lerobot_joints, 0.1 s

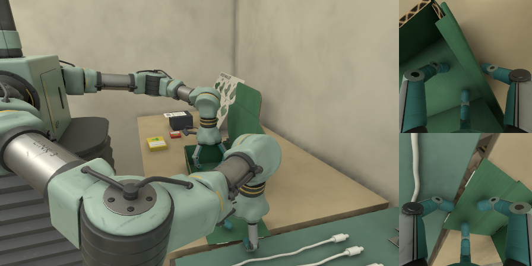R joints 67 53 -74 93 -122 94 106, 512 -288 6, 3 24 -97, 12 96 24, 47, tips 0 -31 132, 27 16 132, -27 16 132. L joints 82 18 -93 81 -129 102 116, 546 68 15, 0 2 -100, 11 99 2, 67, tips 0 41 143, 35 -21 143, -37 -22 143. Torso joints 314. Base. Camera 287 -734 441, 26 90 -34, 96 -28 -3
{"right_j1.pos": 67.2, "right_j2.pos": 53.2, "right_j3.pos": -73.7, "right_j4.pos": 93.2, "right_j5.pos": -122.0, "right_j6.pos": 94.1, "right_j7.pos": 106.1, "right_grip.pos": 33, "right_thumb_x.pos": 0.0, "right_thumb_y.pos": -30.9, "right_thumb_z.pos": 131.8, "right_index_x.pos": 27.3, "right_index_y.pos": 15.6, "right_index_z.pos": 132.3, "right_middle_x.pos": -27.2, "right_middle_y.pos": 15.7, "right_middle_z.pos": 132.3, "left_j1.pos": 82.1, "left_j2.pos": 17.6, "left_j3.pos": -93.0, "left_j4.pos": 80.8, "left_j5.pos": -128.8, "left_j6.pos": 101.5, "left_j7.pos": 116.1, "left_grip.pos": 47, "left_thumb_x.pos": 0.0, "left_thumb_y.pos": 40.7, "left_thumb_z.pos": 143.3, "left_index_x.pos": 35.5, "left_index_y.pos": -21.0, "left_index_z.pos": 143.5, "left_middle_x.pos": -36.5, "left_middle_y.pos": -21.8, "left_middle_z.pos": 143.4, "t1.pos": 314.1, "forward.pos": 0.0, "left.pos": 0.0, "turn_left.pos": 0.0}

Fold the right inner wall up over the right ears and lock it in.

{"right_j1.pos": 67.1, "right_j2.pos": 52.6, "right_j3.pos": -73.8, "right_j4.pos": 93.4, "right_j5.pos": -122.2, "right_j6.pos": 94.1, "right_j7.pos": 106.8, "right_grip.pos": 33, "right_thumb_x.pos": 0.0, "right_thumb_y.pos": -32.0, "right_thumb_z.pos": 133.1, "right_index_x.pos": 27.6, "right_index_y.pos": 15.7, "right_index_z.pos": 132.7, "right_middle_x.pos": -27.4, "right_middle_y.pos": 15.8, "right_middle_z.pos": 132.6, "left_j1.pos": 81.6, "left_j2.pos": 17.3, "left_j3.pos": -94.0, "left_j4.pos": 80.7, "left_j5.pos": -129.6, "left_j6.pos": 101.3, "left_j7.pos": 116.2, "left_grip.pos": 51, "left_thumb_x.pos": 0.0, "left_thumb_y.pos": 38.9, "left_thumb_z.pos": 142.5, "left_index_x.pos": 44.1, "left_index_y.pos": -16.6, "left_index_z.pos": 145.0, "left_middle_x.pos": -39.5, "left_middle_y.pos": -24.7, "left_middle_z.pos": 144.5, "t1.pos": 313.8, "forward.pos": 0.1, "left.pos": 0.0, "turn_left.pos": 0.0}
